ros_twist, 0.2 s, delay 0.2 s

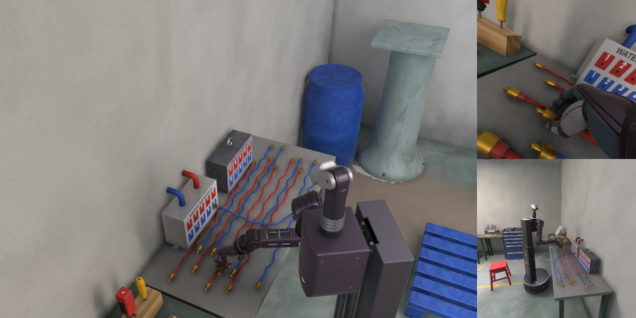R 355 -323 27, 22 23 -95, 83 -55 6, 12, tips 12 27 104, 20 53 105, 5 51 105, -8 34 49, -18 33 44. Base. Camera 368 852 1508, -6 -78 -62, -99 10 -3

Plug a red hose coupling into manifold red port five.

twist: {linear: {x: 0.037, y: -0.037, z: 0.060}, angular: {x: -0.08, y: 0.00, z: -0.72}}
gripper: {position: 0.000}
thumb: {thumb_x: 0.005, thumb_y: 0.013, thumb_z: -0.004}
index: {index_x: 0.001, index_y: -0.005, index_z: -0.001}
middle: {middle_x: -0.002, middle_y: -0.009, middle_z: -0.003}
ring: {ring_x: 0.000, ring_y: 0.000, ring_z: 0.000}
little: {little_x: 0.000, little_y: 0.000, little_z: 0.000}
cmd_vel: {linear: {x: 0.000, y: 0.000}, angular: {z: 0.00}}
